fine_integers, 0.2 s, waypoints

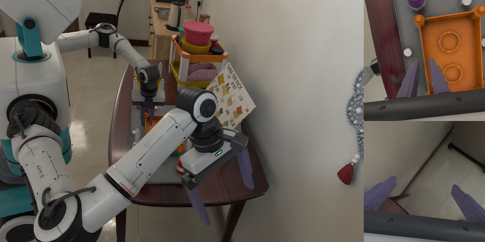R 427 -546 1110, 33 -26 -91, -94 -22 -27, 128. L 461 81 884, 5 17 -98, 95 -30 0, 24. Base. Camera 94 -864 1626, 41 71 -58, 90 -42 12
42684,-54570,110975,-23565,19548,-6762,12800,46053,8145,88438,-24411,-17971,-2177,2370,0,0,0

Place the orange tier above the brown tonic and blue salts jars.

42684,-54563,111012,-23724,19375,-6752,12800,46050,8120,85393,-24539,-17788,-2133,2370,18,1,2
